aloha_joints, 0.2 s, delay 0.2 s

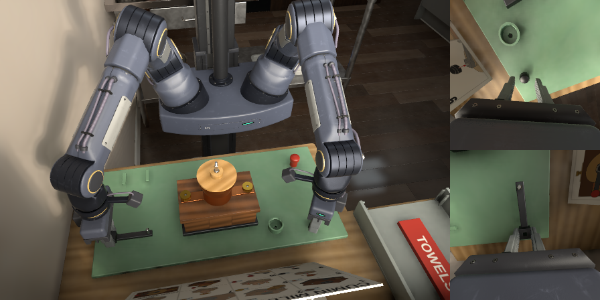R joints -13 52 -50 69 20 66 63, 571 -353 67, 0 0 -100, 100 -3 0, 23. L joints -26 58 -33 66 8 64 62, 600 133 53, 0 0 -100, -86 51 0, 43. Torso joints 512. Base. Camera 977 -151 758, -67 11 -74, 17 99 0
[-0.450, 1.008, -0.571, 1.146, 0.143, 1.112, 1.082, 0.39, -0.229, 0.900, -0.877, 1.197, 0.354, 1.144, 1.103, 0.21, 0.512, 0.000, 0.000, 0.000]

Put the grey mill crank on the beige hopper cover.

[-0.450, 1.008, -0.571, 1.145, 0.143, 1.112, 1.082, 0.39, -0.349, 0.773, -0.813, 1.248, 0.210, 1.204, 0.682, 0.00, 0.512, 0.000, 0.000, 0.000]
